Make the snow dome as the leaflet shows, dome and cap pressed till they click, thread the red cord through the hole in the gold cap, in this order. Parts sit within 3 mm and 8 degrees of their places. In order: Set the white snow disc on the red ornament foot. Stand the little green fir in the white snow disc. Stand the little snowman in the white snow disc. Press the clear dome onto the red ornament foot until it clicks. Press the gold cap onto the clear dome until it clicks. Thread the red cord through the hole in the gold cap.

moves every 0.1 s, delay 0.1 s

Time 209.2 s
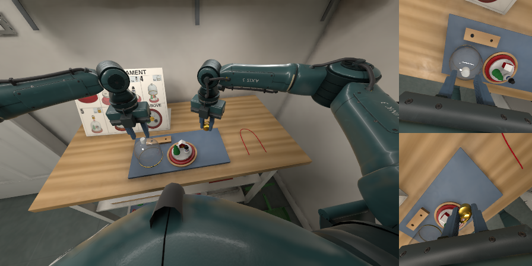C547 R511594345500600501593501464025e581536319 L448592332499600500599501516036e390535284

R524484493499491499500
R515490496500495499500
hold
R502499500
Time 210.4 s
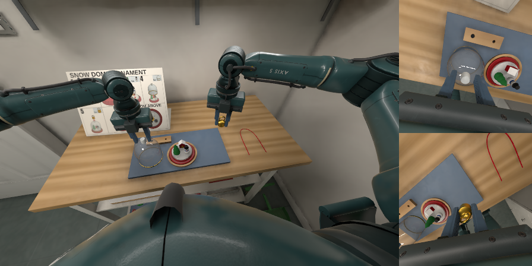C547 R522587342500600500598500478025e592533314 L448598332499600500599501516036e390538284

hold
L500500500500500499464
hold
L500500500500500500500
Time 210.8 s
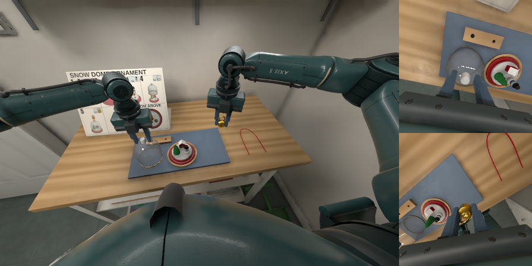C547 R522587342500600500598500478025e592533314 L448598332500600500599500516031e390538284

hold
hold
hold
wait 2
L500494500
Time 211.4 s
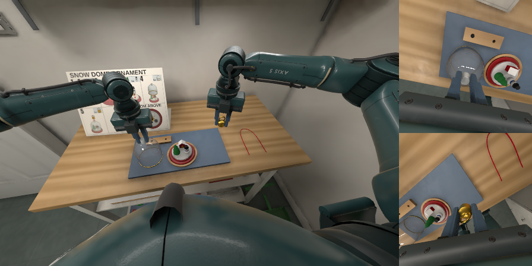C547 R522587342500600500598500478025e592533314 L448598332500600500599500516018e390538284

L502486500
L507475501
L514466502
L522461503e517479512
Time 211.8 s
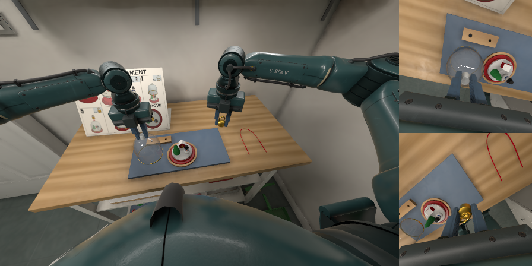C547 R522587342500600500598500478025e592533314 L451590332500600500599500516018e391536285

L529461504e522476514
R500500500 L535464505
L539470505
L539481504
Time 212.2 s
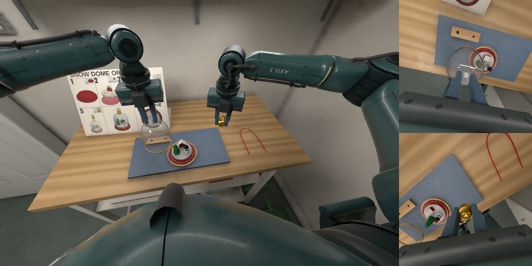C547 R522586342500600500598500478025e592533314 L464574334500600500599500516018e400526291

L537494504
L531512504
L524528503
L516537502
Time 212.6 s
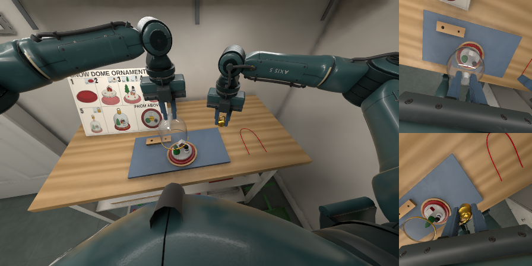C547 R522586342500600500598500478025e591533314 L479574335500600500599500516018e413525297

L509537501e505515504
Re499496500 L503529500
L501518500
L500508500
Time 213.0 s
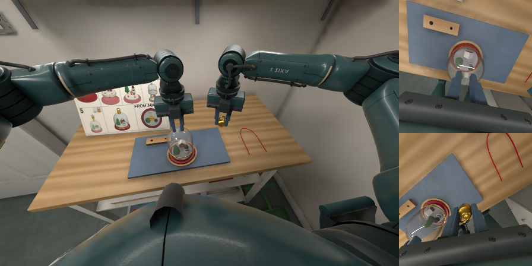C547 R522586342500600500597500478025e592532314 L482588336500600500599500516018e416531299

L500503500
hold
hold
L500503499
L500507499
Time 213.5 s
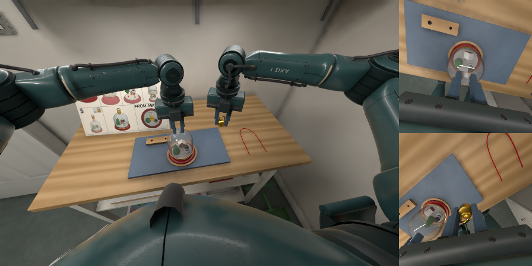C547 R522586342500600500598500478025e592532314 L482590336500600500599500516018e416532299

L500510499
L500510500
L500510500
L500510500
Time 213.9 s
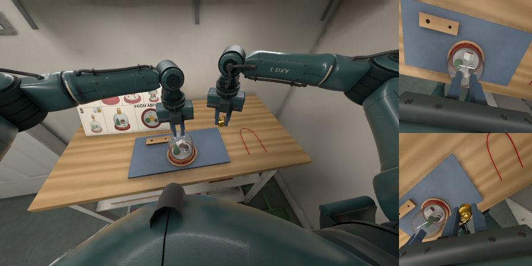C547 R522586342500600500598500478025e592532314 L482594336500600500599500516018e416535300

L500510500
L500513500
L500514500
hold
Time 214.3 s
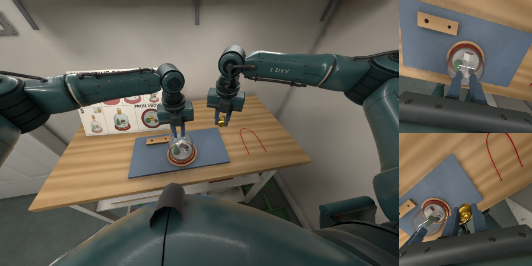C547 R522586342500600501597500478025e592532314 L482595336500600500599500516018e416535300

hold
L500510499
L500507499
L500503499
L500501499499500500511
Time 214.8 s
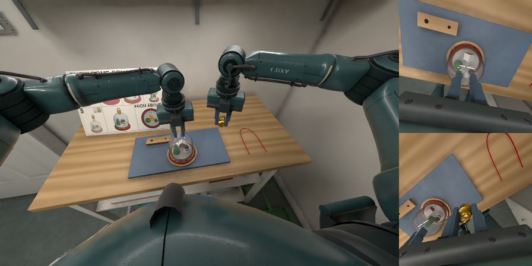C547 R522586342500600500598500478025e592532314 L482595336500600501599500516018e416535300

L500500499
hold
hold
hold
hold
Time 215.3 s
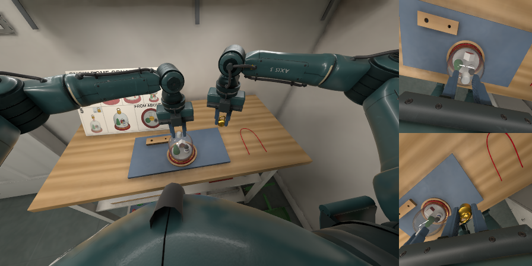C547 R522586342500600500597500478025e592532314 L482595335500600500599500516029e416535300

L500494500
L499487500501500500500
L495478500506500500500
R499500500 L488474500511499500500
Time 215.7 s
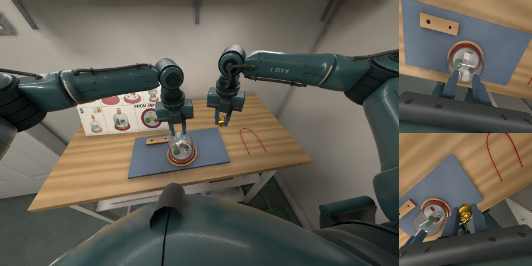C547 R522586342500600500598500478025e591532314 L482591335500600501599500516029e416534299

R493500498 L476478498518498500500e469481483
R484500497 L466486495523498500500
R470500495 L458494493526498499500
R458500493 L454500492526498499500
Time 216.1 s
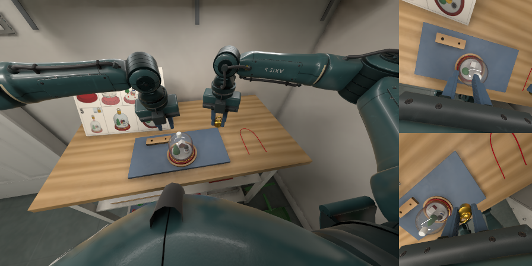C547 R517586341500600500597500478025e589532315 L470583334500595531598494518029e402527292

R451500491 L452503491526498500500
R448500490 L453504490525498500500
R449500491 L456503489522498500500
R454500492500499501500 L461501490518498500500e468512451
